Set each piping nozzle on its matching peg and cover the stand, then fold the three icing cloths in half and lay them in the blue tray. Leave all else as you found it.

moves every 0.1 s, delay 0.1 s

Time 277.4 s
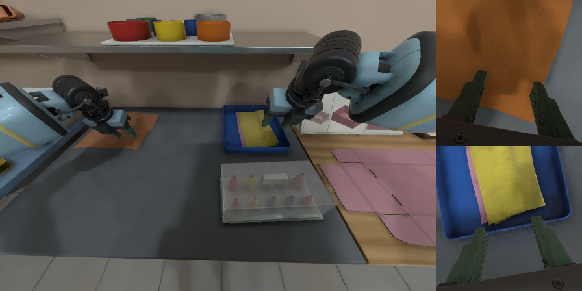C544 R542567341493590544600509498050e612534280 L414594357501594534600500498050e374549272 E502544

L500509502
L500505501
hold
hold
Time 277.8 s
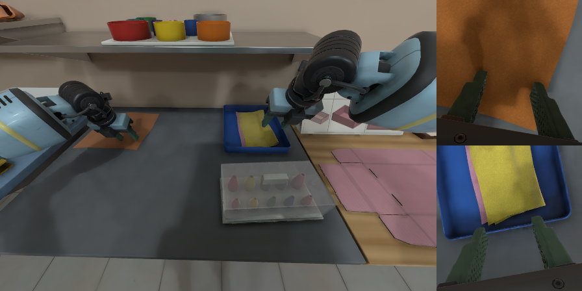C544 R542567341493590544600509498050e612534280 L414597358501594534600500498050e374550272 E502544

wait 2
L500501500
L500502501
L500502501
L500502501
L500502501
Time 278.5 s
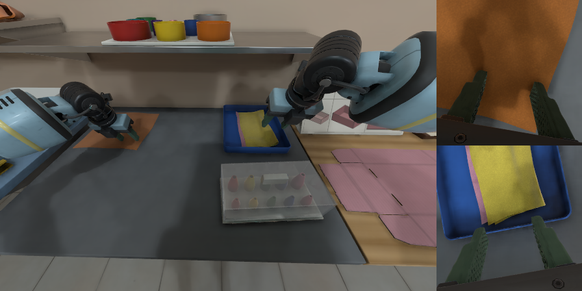C544 R542567341493590544600509498050e612534280 L414597358501594534600500498050e374550272 E502544

L501503500
L503503498
L506502495
L510503492
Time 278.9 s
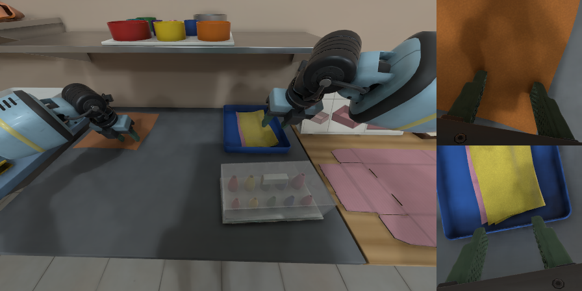C544 R542567341493590544600509498050e612534280 L414598358501594534600500498050e374551272 E502544

L513504489
L516505486
L518506485
L518507485
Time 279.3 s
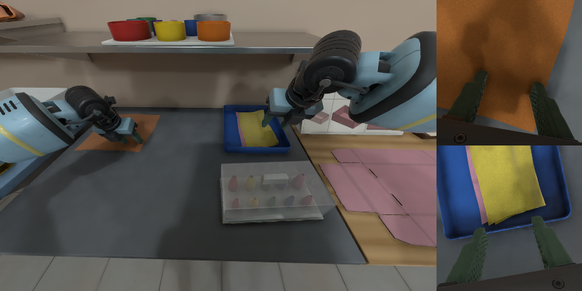C544 R542567341493590544600509498050e612534280 L420598353500594535600500498050e374551271 E502544

L519507484
L519508483
L519509483
L520509482
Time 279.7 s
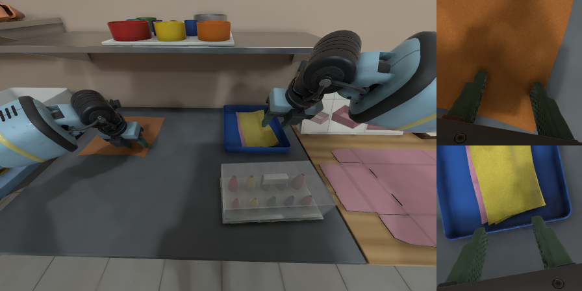C544 R542567341493590544600509498050e612534280 L427598348500593536600500499050e374552271 E502544

L521510481
L520510482
L520510481
L521511481
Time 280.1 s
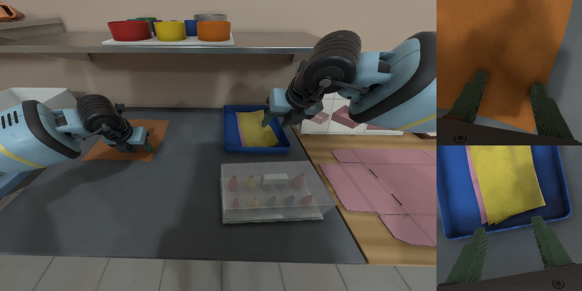C544 R542567341493590544600509498050e612534280 L434598342500593536600500499050e374552272 E502544

L521511481
L521511480
L522511480
L522511480
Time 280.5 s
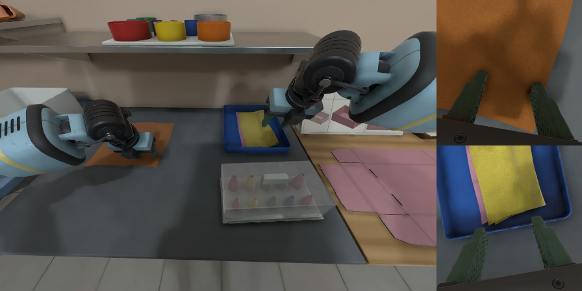C544 R542567341493590544600509498050e612534280 L441598335500593537600500499050e376553273 E502544

L521511480
L521511480
L522511480
L522511480
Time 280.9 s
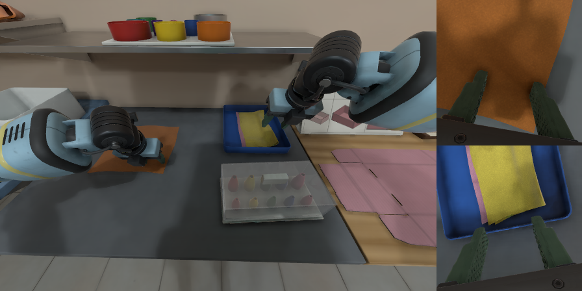C544 R542567341493590544600509498050e612534280 L448598329500593537600500499050e378554276 E502544

L522511479
L521511479
L521511480
L522511480
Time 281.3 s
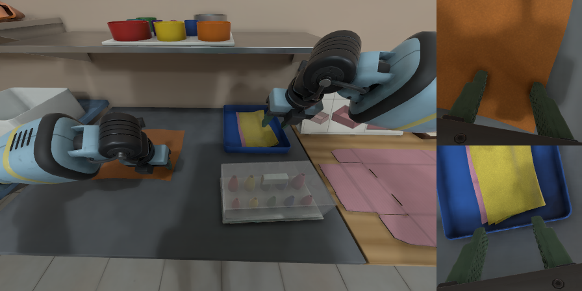C544 R542567341493590544600509498050e612534280 L455598322500593537600500499050e382555279 E502544

L522511479
L522511479
L521511479
L521511479
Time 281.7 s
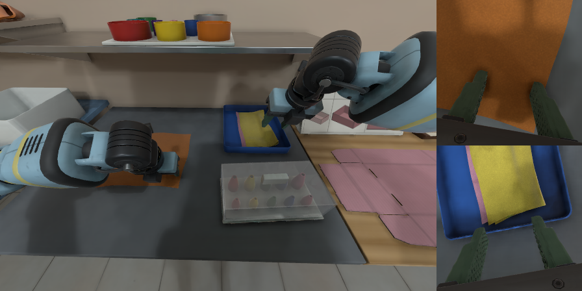C544 R542567341493590544600509498050e612534280 L463598316500593537600500499050e387556283 E502544

L521511479
L522511479
L522511479
L521511479
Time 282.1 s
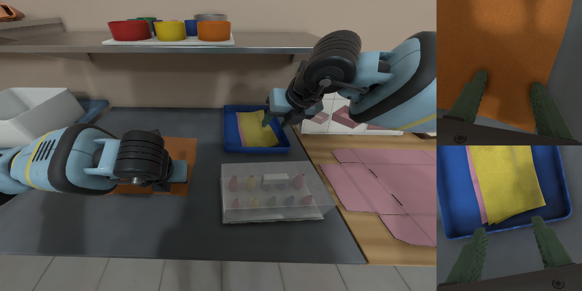C544 R542567341493590544600509498050e612534280 L470598309500593537600500499050e394557287 E502544

L520510480
L519510481
L516510484
L513509486
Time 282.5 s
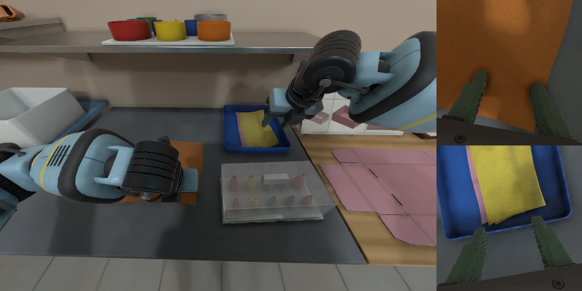C544 R542567341493590544600509498050e612534280 L476598303500593537600500499050e400558290 E502544

L509509489
hold
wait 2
L504508495
L504507494
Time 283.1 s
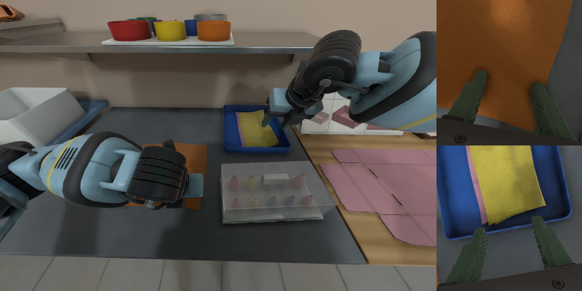C544 R542567341493590544600509498050e612534280 L478598301500593537600500499050e402558291 E502544

L504506493496502500500
L505505493494502500500
L507505492492501500500
L508505491490501500500
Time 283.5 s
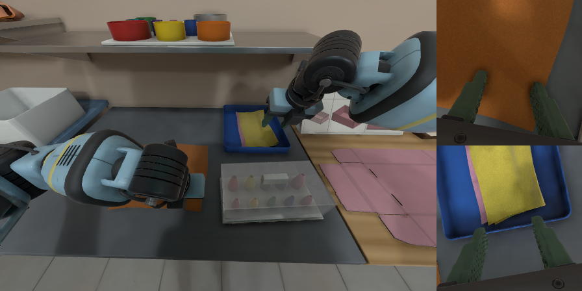C544 R542567341493590544600509498050e612534280 L480598299500595531600500498050e403558292 E502544

L510505491489501500500
L511505491488501500500
L511504490489501499500
L510504490491501499500
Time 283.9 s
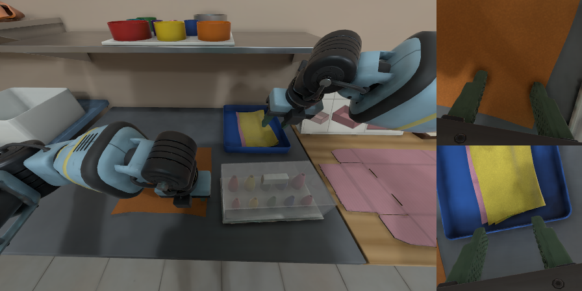C544 R542567341493590544600509498050e612534280 L483598296501599517600500497050e407559293 E502544

L508504492494501500500
L507503494
L505503495
L503503497
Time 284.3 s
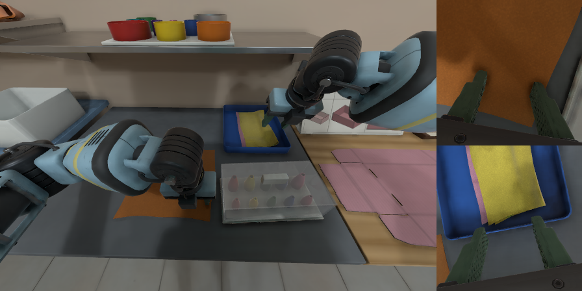C544 R542567341493590544600509498050e612534280 L485598294500599512600500497050e409560294 E502544

hold
hold
R496500500 L500497498e498492501
R491499500 L498491498500499500500e495482502
R485499500 L494489499e492480501
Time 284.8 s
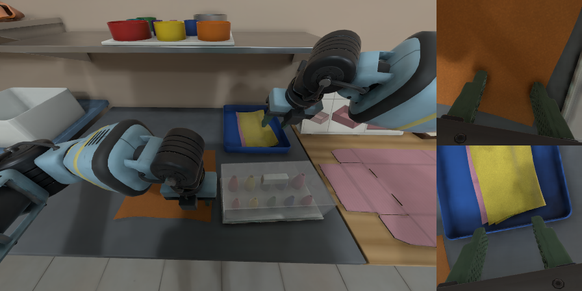C544 R541567341493590544600509498050e610534281 L485597293500599512600500497050e409556294 E502544

R479500500 L492491498501499500500e490483499
R474501500 L490493499e489486497
R471501500 L489495499e488488496
R470504499500500499500 L489496499
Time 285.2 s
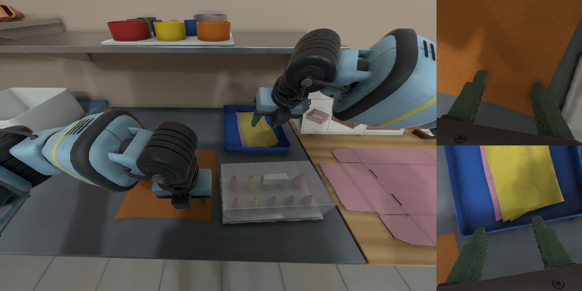C544 R531567341493589544600509498050e602533286 L481594293500599513600500498050e404549293 E502544

R469504498 L490496499
R468503498 L490497499501500500500
R469504498 L490498499
R469505498 L490499499
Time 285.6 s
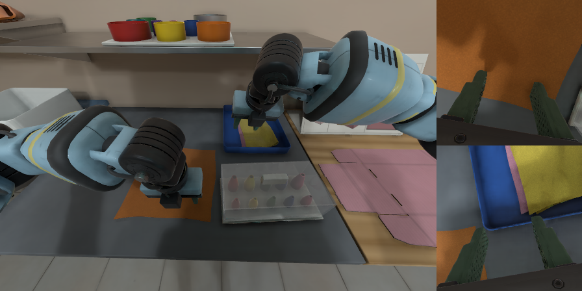C544 R517569340494590544600508498050e591533291 L477592292500599514600500498050e399548291 E502544

R469505498 L490500499
R470505498500500499500 L491500499
R471505498 L492500499501500500500
R471507497 L491500499
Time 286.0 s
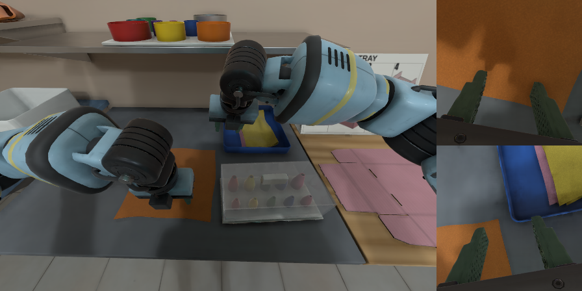C544 R504571339495590544600507498050e578533294 L473592292500599514600500498050e395548289 E502544

R471509497 L491501499
R471511497501499499500e474499503 L492501499
R472512497e472500503 L492501499
R472513497501500499500 L492501499501500500500e491499495
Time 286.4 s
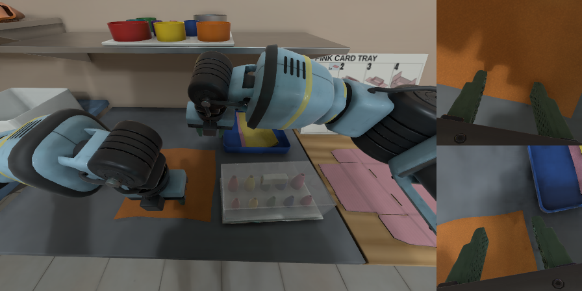C544 R491575338496589545600505499050e567533296 L469592292500599515600500498050e392549287 E502544

R472515497 L492501499
R473514497 L494500500
R475519497500500499500 L494503499
R475516500 L496501500
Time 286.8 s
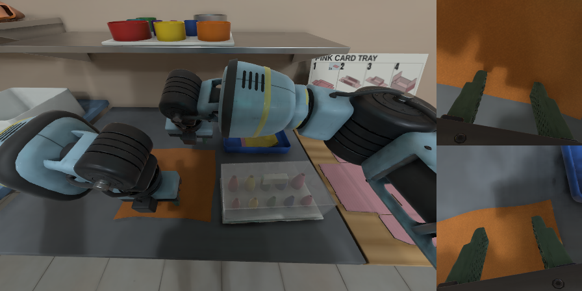C544 R479582337497589545600504499050e555536296 L466592291500599516600500498050e388548285 E502544

R476517501500500498500 L497501500
R480516503500500498500 L497502500
R484516504500500498500 L498502500
R488513504 L499501500
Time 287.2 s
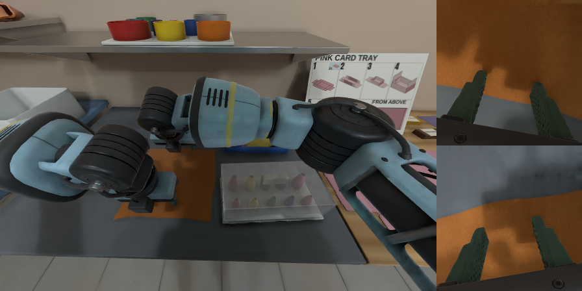C544 R469589338500589545600501498050e543539294 L464593291500599516600500498050e387549284 E502544

R492509503 L500501500
R496504502501500499500
hold
hold
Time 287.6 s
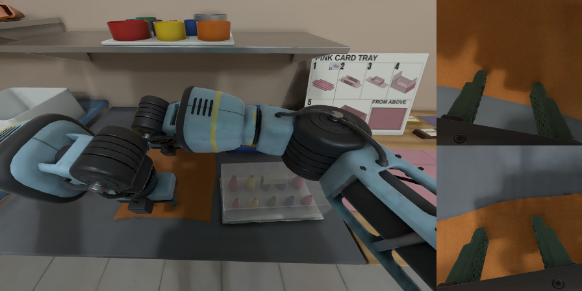C544 R466592339501589545600500498050e540541293 L464593291500599516600500498050e387549284 E502544

R501500500
hold
R501504502 L499503501501500500500
R500507504 L499507501
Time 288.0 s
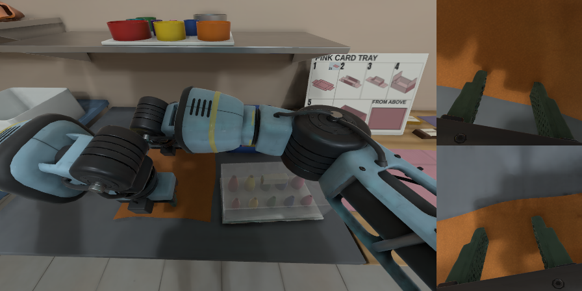C544 R466592339501589546600500498050e540541293 L464593291500599516600500498050e387549284 E502544

R500509505 L500509501
R500508505500500501500 L500508501
R500505503 L500504501501500500500
hold
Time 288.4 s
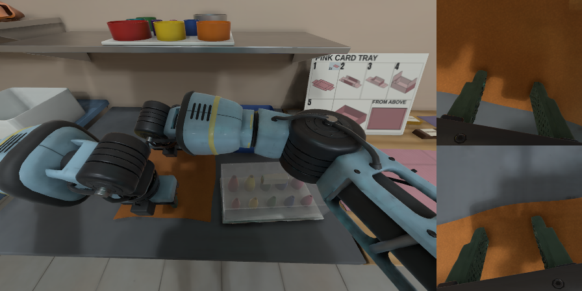C544 R467596341500589546600500498050e540543293 L464597292500599517600500498050e387551283 E502544

L500500500
hold
hold
R500501500 L500501500
R500502501 L500502500
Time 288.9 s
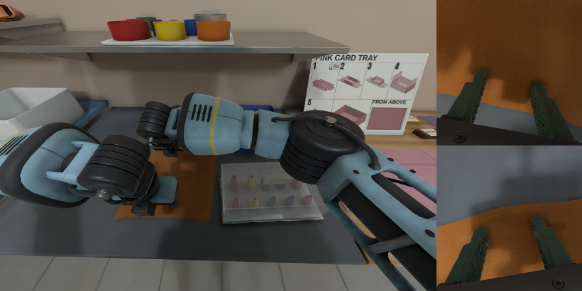C544 R467596341500589546600500498050e540543293 L464597292500598517600500498050e387551283 E502544

R500503502 L500503501
R500503501 L500503501
R500503501 L499503500
R500503502 L499503500
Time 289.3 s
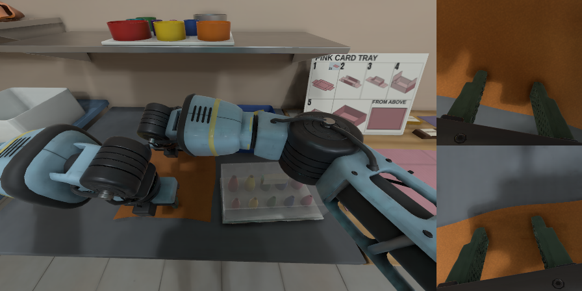C544 R467597342500589546600501498050e540544293 L464598292500598518600500498050e386552283 E502544

R500503502
R500504502
hold
hold
R500504502499500500497 L500503500499500500497
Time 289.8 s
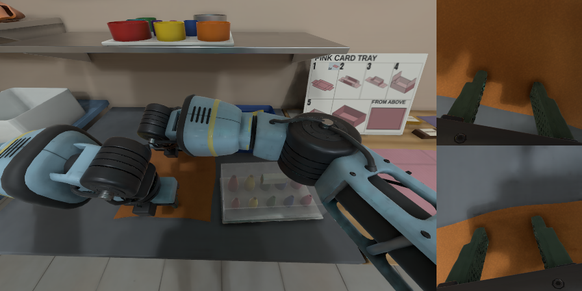C544 R466597342501589546600500498050e539544294 L464598292500598518600500498050e386552283 E502544

R500503502
hold
R500503501500499501497 L500503500500500499497
hold
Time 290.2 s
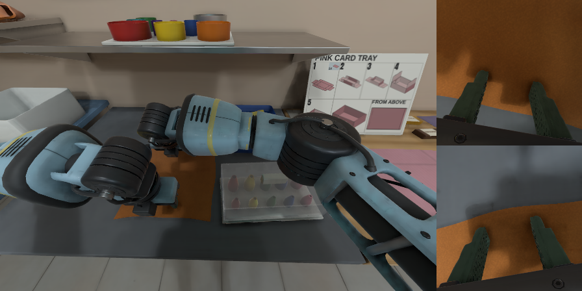C544 R467597342501589545600500498045e539544293 L464598292500598518600500498045e386552283 E502544

R500503501500500500497 L500503500500500500497
hold
R499504501500500501497 L501503500499500499497
hold
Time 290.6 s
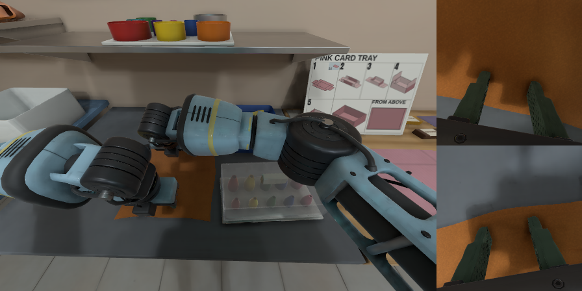C544 R467597342501589545600500498040e539544294 L464598292500598517600500498041e386552283 E502544

R499503501500499500497 L500502500500500500497
hold
R499503501500500501497 L501503500500500499497
hold
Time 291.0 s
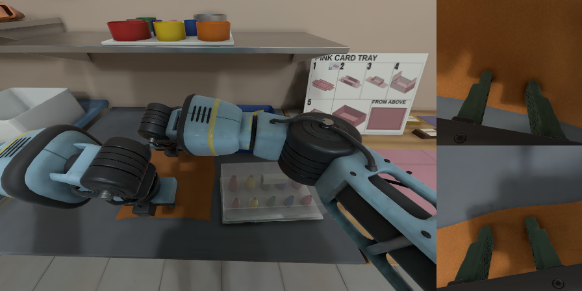C544 R467597342501589545600500498035e539544294 L464598292500598518600500499036e386552283 E502544

R499504500500500500497 L500503500499500500497
hold
R499504500499499500497 L501503500500500499497
hold
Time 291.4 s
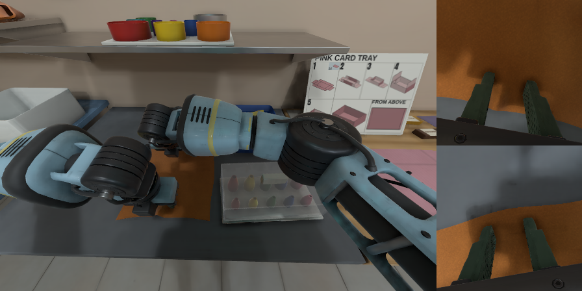C544 R467597342501589546600500498031e539544293 L464598292500598518600500499032e386552283 E502544

R499504500500500501497 L500503500500501500497
hold
R499504500499500500497 L501503500499500499497
hold
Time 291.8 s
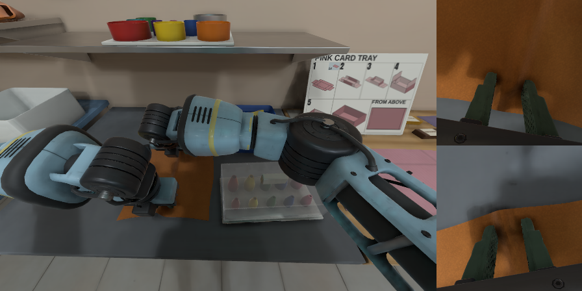C544 R467597342501589546600500498026e539544293 L464598292500598517600500498027e386552283 E502544

R499504500500499500497 L500503500500500500497
L500503500500500500500
R499504500499500501497 L501502500499500500497
hold
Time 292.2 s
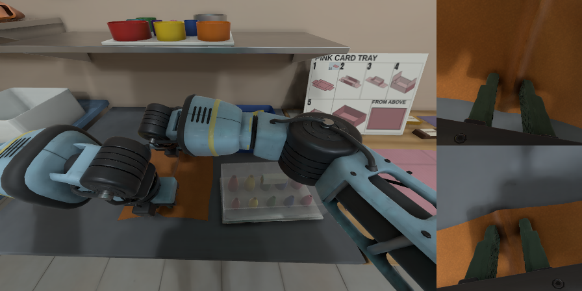C544 R467597342501589546600500498022e539544294 L464598292500599517600500499023e387552283 E502544

R499504500500500500497 L500503501500500499497
hold
R499504500499500500497 L500503500500500500497
hold
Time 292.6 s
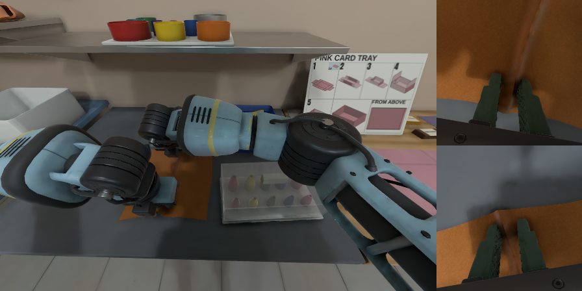C544 R467597342501589546600500498017e539544293 L464598292500598517600500499018e386552283 E502544

R499504500499499500497 L501503500500501500497
hold
R499504500500500501497 L500503500500500499497
hold
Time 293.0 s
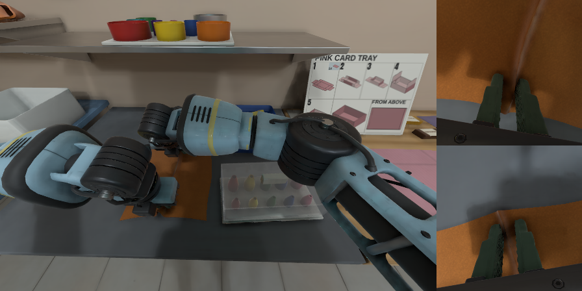C544 R467597342500589546600500498013e539544293 L464598292500598518600500498014e386552283 E502544

R500504501500500500497 L500503500499500500497
hold
R500504500499500500497 L500503500500500500497
hold
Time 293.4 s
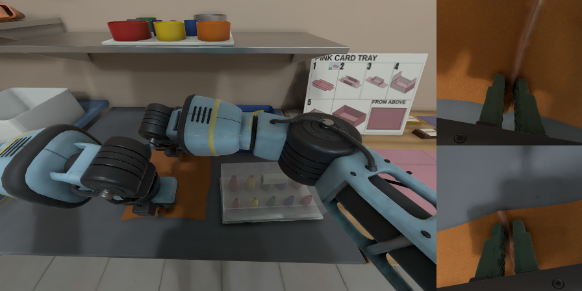C544 R467597342500589546600501498006e539544294 L464598292500598518600500498009e386552283 E502544

R500504500499500500497 L500503500500500500497
hold
L500503500499500500500
hold
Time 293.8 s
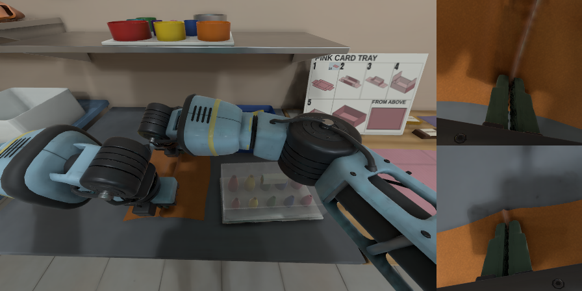C544 R467597342500589545600501498002e539544293 L464598292500598518600500498005e386552283 E502544

hold
R500505501500500499507
hold
R500504500
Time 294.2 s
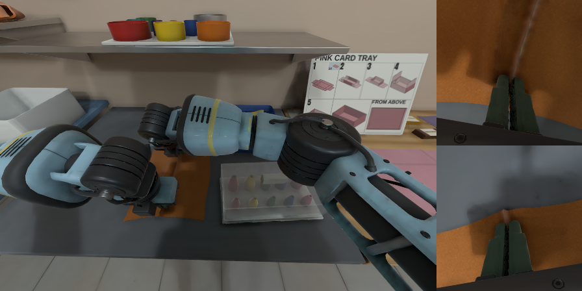C544 R466597342501589546600500498002e539544293 L464598292500598517600500498004e386552283 E502544

hold
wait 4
R500501500499500501500 L500500500
R500497500499499502500 L500495500
R500491500500499503500 L500489500500500500497
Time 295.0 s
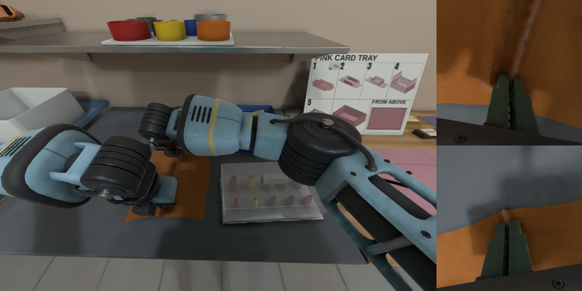C544 R467597342499589545600502499002e540544293 L464597292500599517600500498003e387551283 E502544

R501485499500500503500 L500485500
R501483499500500504500 L500482500
R500482500500500505500 L500481500500500499507
R500481501500500507500 L500481501
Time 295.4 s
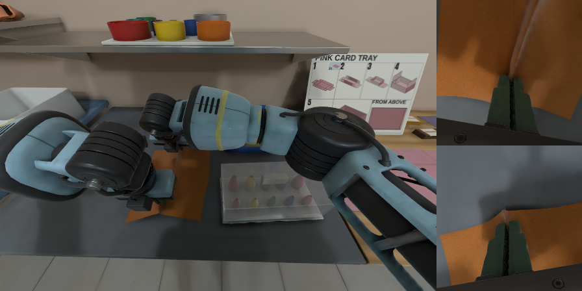C544 R467590342494589545600508499002e544541294 L464590292501598517600499498003e387547284 E502544

R500482501500500509500 L500482501500500498500
R500482501501501511500 L501481502500500497500
R500482502501501512500 L501481502499500496500
R501482503501500512500 L501482503500500496500
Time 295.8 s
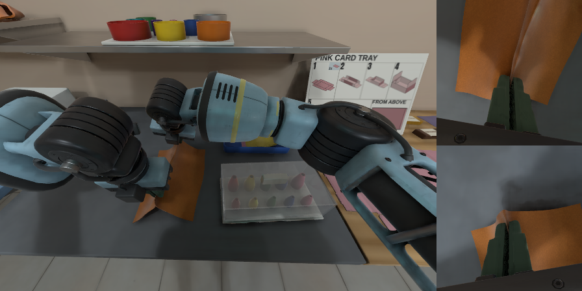C544 R467582342480586546597523498002e551540296 L464581293505598517600495498003e386544283 E502544

R501483504501500512500 L501482504500500496500
R501483504501500512500 L501482504500500496500
R501482505500500512500 L501483504500500496500
R501483505500500512500 L501483505500500496500
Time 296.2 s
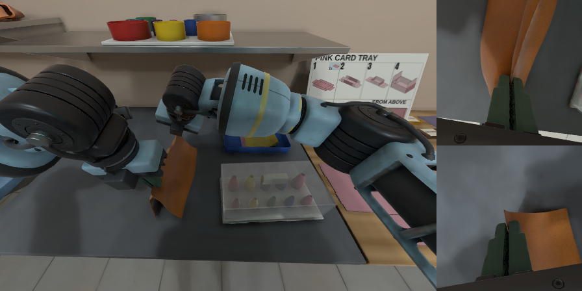C544 R467574344465581547591541498002e559541296 L465573295511598517599489498003e384541282 E502544

R502484506501501512500 L501483505500500496500
R502485506501501511500 L501485505500500497500e498492498
R501487505501500509500 L501488505500500497500
R501490504501500507500 L501491503
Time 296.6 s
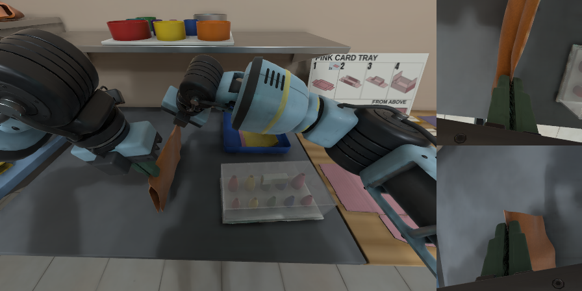C544 R468567347452573548583555498002e565543296 L465566297516597517599484498003e383538281 E502544

R500493503501500505500 L501494502500500498500
L501496502
L500499501
hold
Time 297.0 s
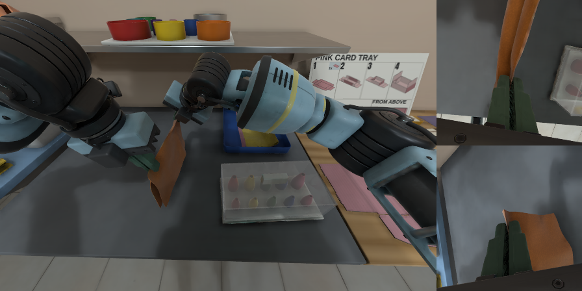C544 R468565347449571549581559499002e567543296 L466565298518597517598482498003e383538281 E502544

hold
hold
hold
hold
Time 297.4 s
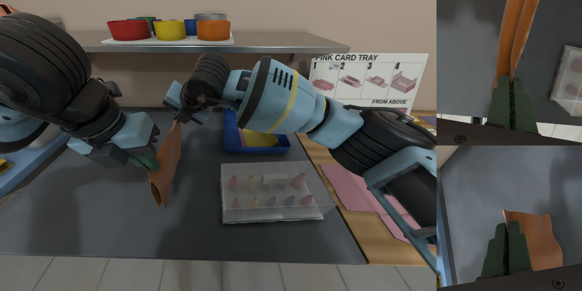C544 R468565347449571549581559499002e567543296 L465565298518597517598482498003e383538281 E502544

hold
hold
hold
hold
